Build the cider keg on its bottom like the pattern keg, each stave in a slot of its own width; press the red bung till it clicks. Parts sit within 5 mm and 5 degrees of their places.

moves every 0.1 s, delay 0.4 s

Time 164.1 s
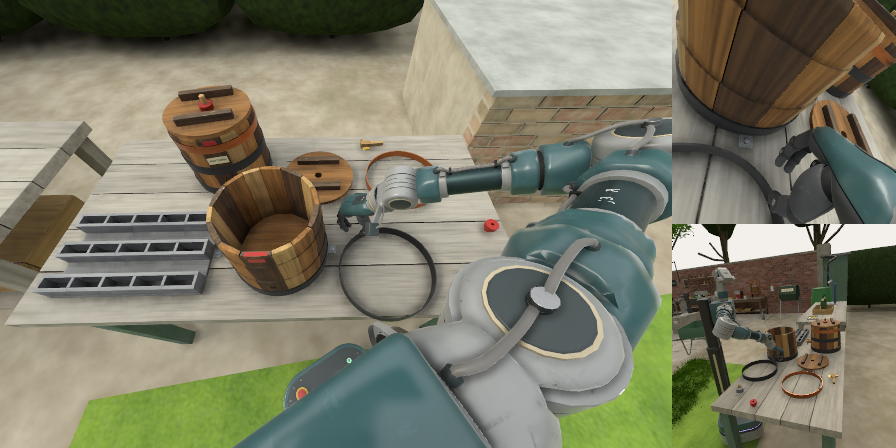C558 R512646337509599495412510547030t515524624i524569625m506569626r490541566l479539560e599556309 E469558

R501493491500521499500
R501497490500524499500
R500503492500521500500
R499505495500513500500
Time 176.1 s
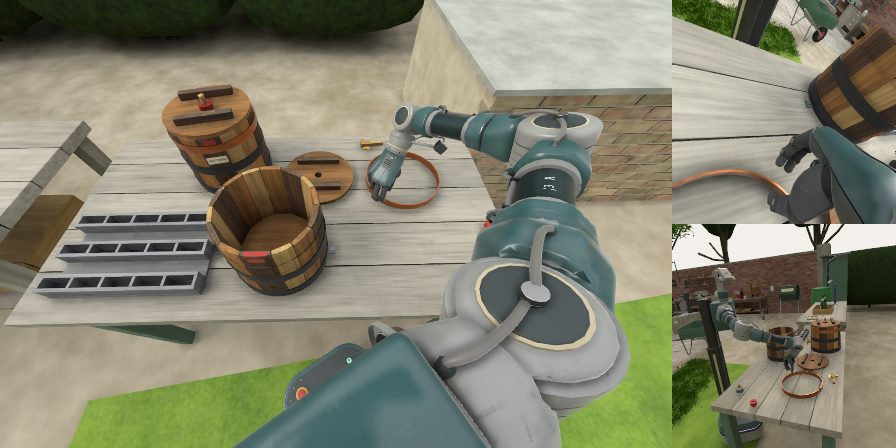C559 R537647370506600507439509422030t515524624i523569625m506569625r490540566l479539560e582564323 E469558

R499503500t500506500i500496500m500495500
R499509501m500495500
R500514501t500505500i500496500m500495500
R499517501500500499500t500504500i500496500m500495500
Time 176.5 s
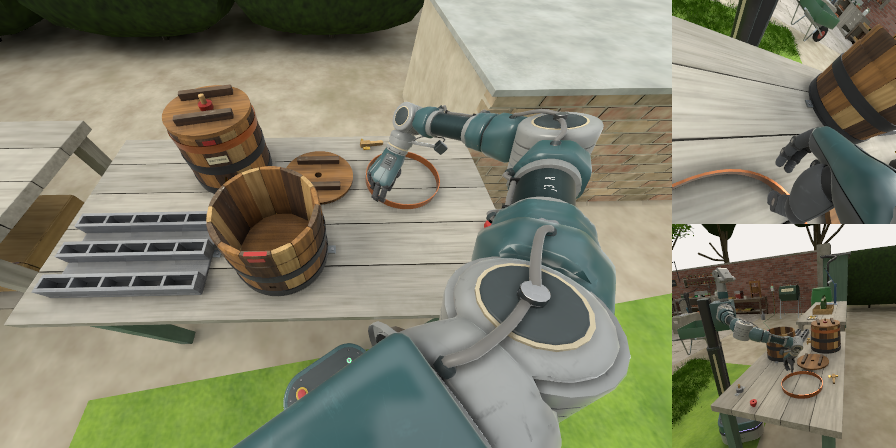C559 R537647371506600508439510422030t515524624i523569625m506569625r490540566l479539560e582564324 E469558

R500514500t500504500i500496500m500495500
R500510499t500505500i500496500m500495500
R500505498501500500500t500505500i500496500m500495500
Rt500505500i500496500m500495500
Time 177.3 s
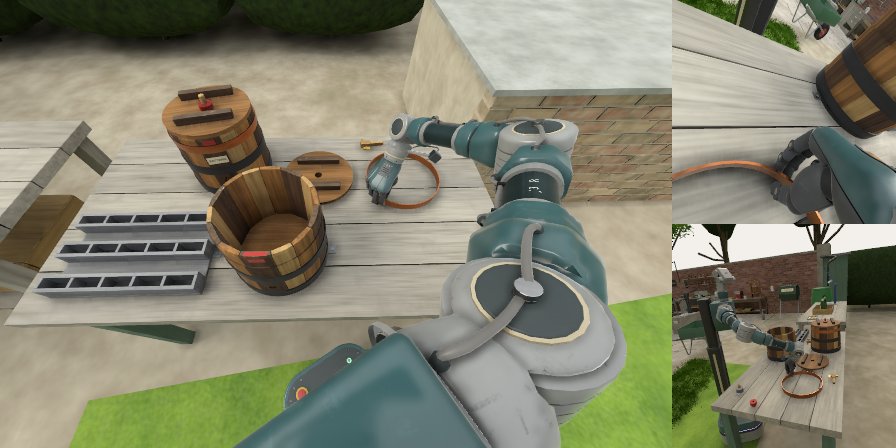C559 R537655372507599508439510422008t515536625i523560625m506557626r490540566l479539560e579568325 E469558

Rt501512496i499494498m499493498r500500499l500500499
Rt504534480i496483491m499482491r500500497l500500498
Rt509550461i493474484m498474484l500500497
Rt511552454i493471481m499473480r500500497
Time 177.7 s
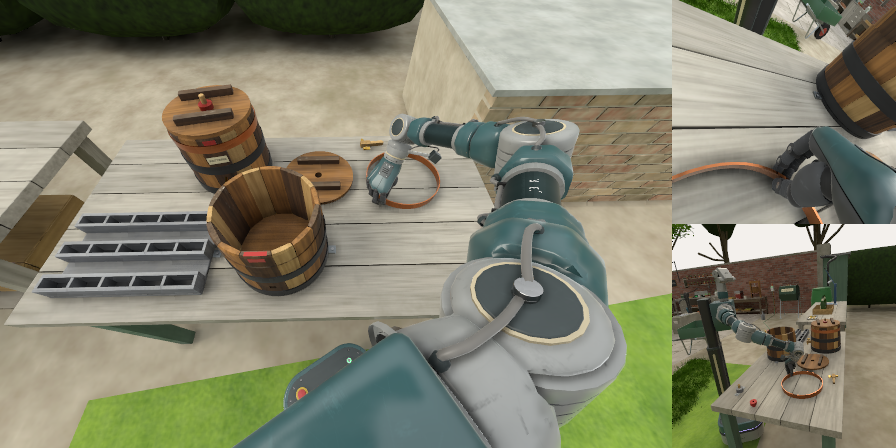C559 R537655372507599508438510422000t515541625i524555626m506557625r490540566l479539560e579568325 E469558

Rt512552455m501473481r500500497l501501497
R499496498t511551456r500500497
R499489498504500497500m498473481r500500497l501501498
R498479498509500493500t510551456r500500497l500500498
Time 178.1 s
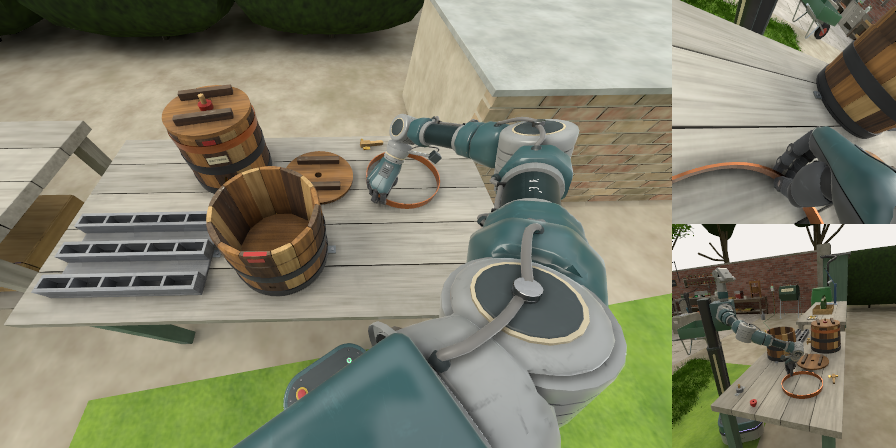C559 R537655372507599508439510422000t515544624i524553625m504554624r490540564l479539557e579568325 E469558

R498469497514500490500
R496462495515501489500i493472483r500501497l500500498
R488457492511502492500
R479455489506503496500e506486497
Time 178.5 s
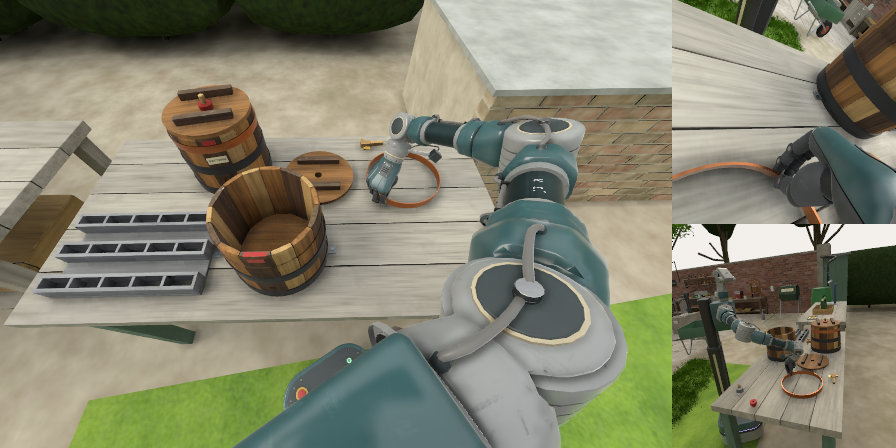C559 R537653371509599511439514422000t516543624i524553625m506554624r490540560l479540555e580567324 E469558

R472456485502504498500t510553455i493473483r499501499l500501499e500489501
R468457483501504499500e498489503
R466458482501504499500
R466459482501504499500r500501499l500501499
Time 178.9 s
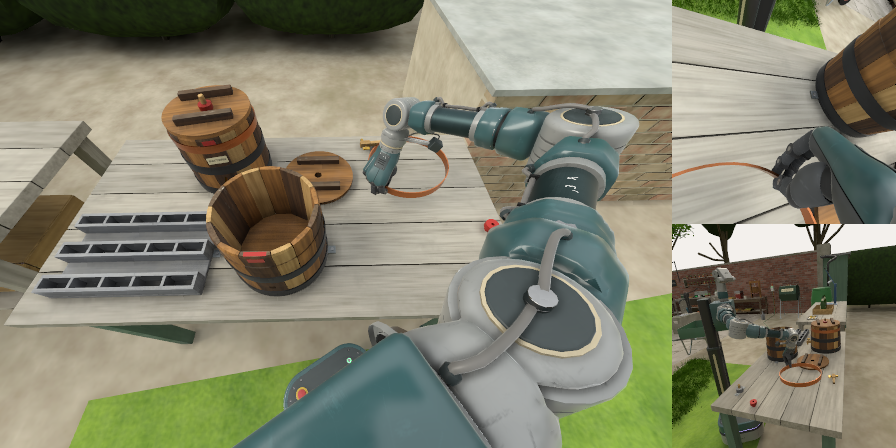C559 R534638370520594526440533427000t516542624i524553625m506554624r490541557l479540552e587560320 E469558

R466459481501505499500
R466460481501505499500
R465460481501505498500
R464462480502504498500
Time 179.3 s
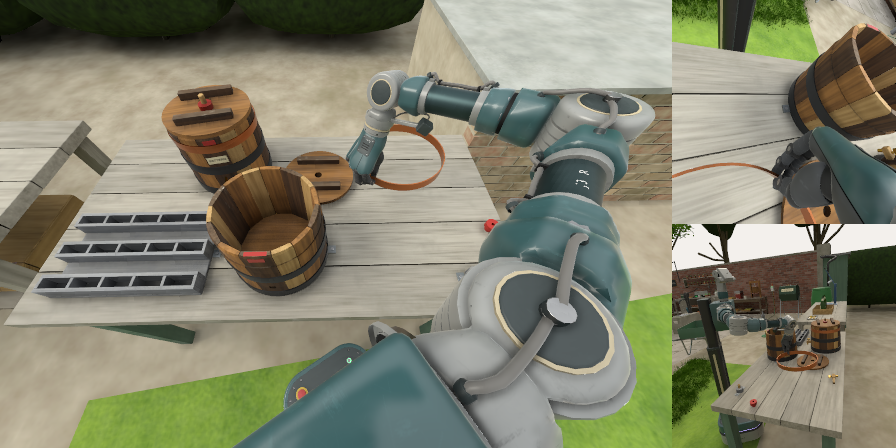C559 R523622364522594525437533430000t516542624i524553625m506554624r490541557l478541552e587556321 E469558

R462464479502504499500
R461467478501504499500e476487514
R458472476501504499500
R456477475502504499500
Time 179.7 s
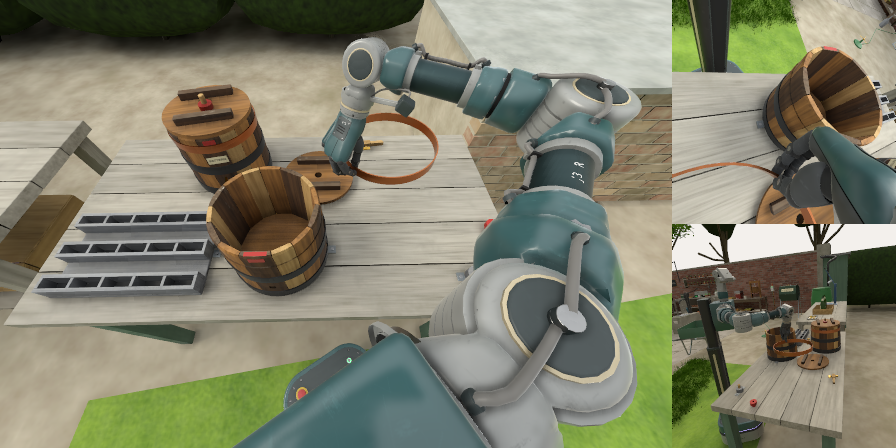C559 R509606357524594523432533434000t516542624i524553624m506554624r490542556l478542551e582553325 E469558

R455483473501504499500
R454489472501504498500
R453493471501504499500e461491513
R453496471502504499500
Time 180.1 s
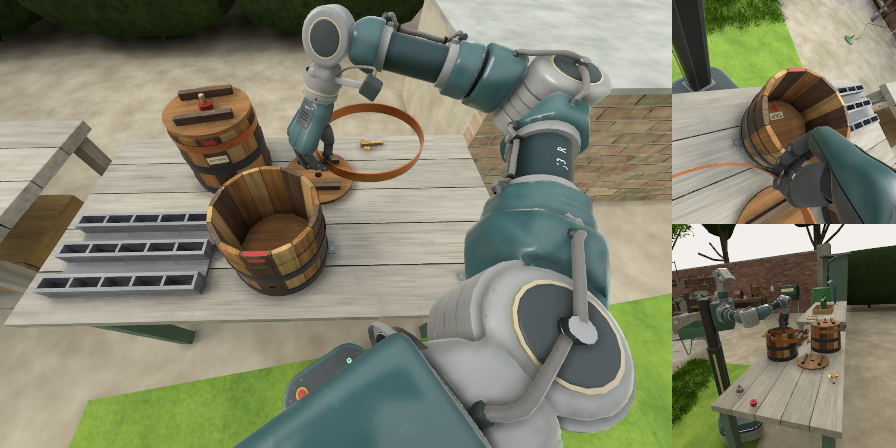C559 R491592347525594522428533439000t516542624i524553624m506554624r490542556l478542551e573548331 E469558

R453498471502503499500
R453499471501503499500
R453499471501503499500
R454500471501503499500i493473484m498472480r500501500e452493502
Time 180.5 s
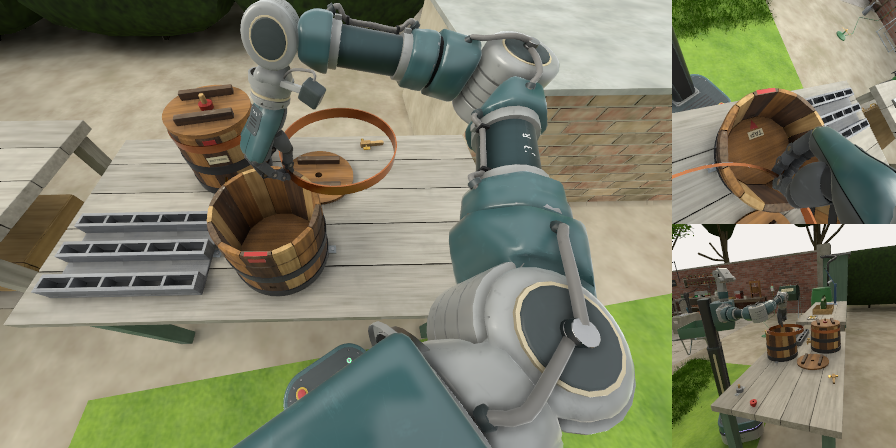C559 R474588337526594520425533443000t516542624i524553624m506554624r490542556l478542551e558546337 E469558

R456501472501503499500e453492499
R460501474501503498500e456494497
R465501478e462497496
R472502482502502499500e468497495
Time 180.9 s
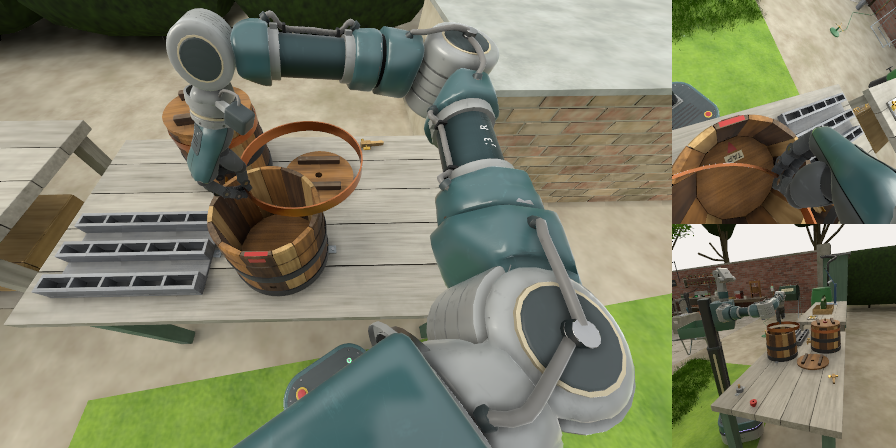C559 R455588325527594519422533446000t516542624i524553624m506554624r490542556l478542551e539544340 E469558

R482507488e481502497
R491509493501501499500e488503498
R497506497
hold
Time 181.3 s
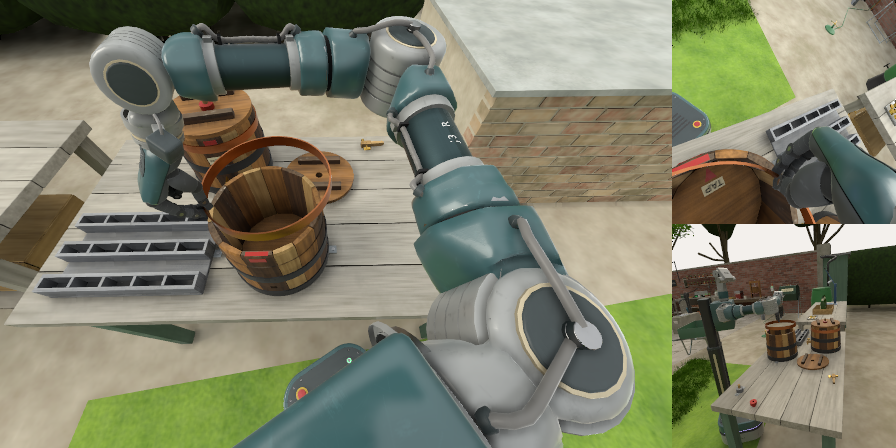C559 R437590314528594517420533449000t516542624i524553625m506554624r490543556l478542551e522543339 E469558

R500499498
hold
hold
R499498498502500497500
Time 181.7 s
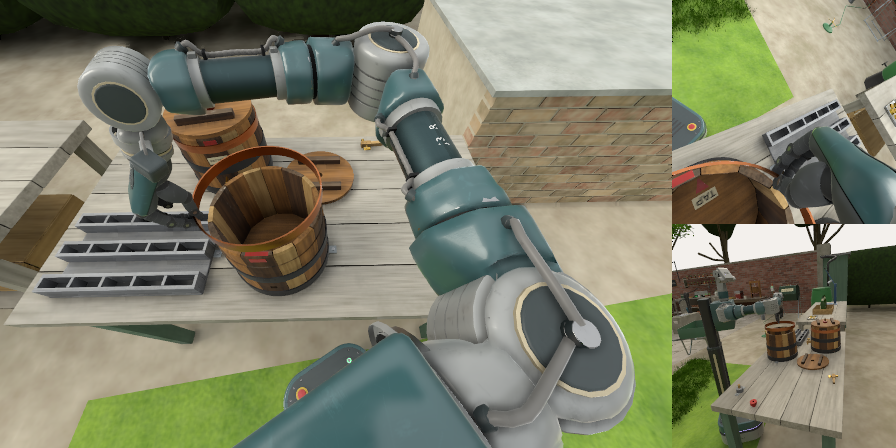C559 R434593312528594517419533451000t516542624i524553625m506554624r490543556l478542551e517544338 E469558

R500503498502500498500
R501512496502500500500
R502516496
R501512497501500500500
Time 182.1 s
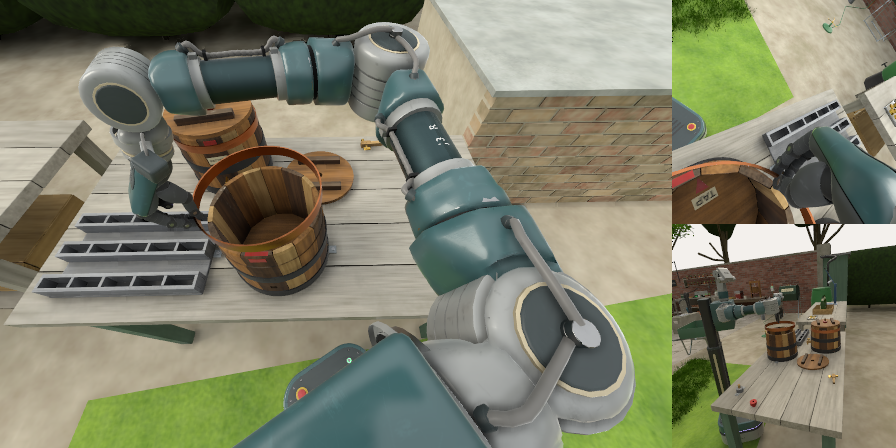C559 R434593312528594517419533451000t516542624i524553625m506554624r490543556l478542551e517544338 E469558

R499507498t509553456m498472479
R499506498
R500504498
hold
